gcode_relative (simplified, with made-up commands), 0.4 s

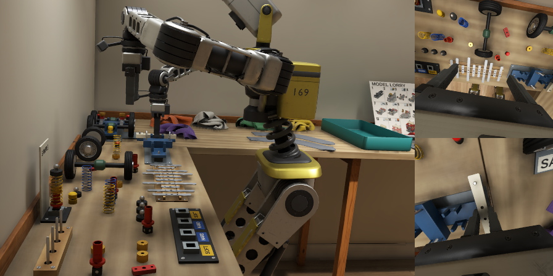R 358 -287 52, -1 0 -100, 9 -100 0, 19. L 411 122 235, 0 0 -100, 0 -100 0, 110. Base. Camera 291 1311 384, -8 -98 -21, -100 6 7

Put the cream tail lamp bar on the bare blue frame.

T1 G91 G1 X-0.1 Y-0.5 Z-3.4 A0.0 B0.0 C0.0 S0.0
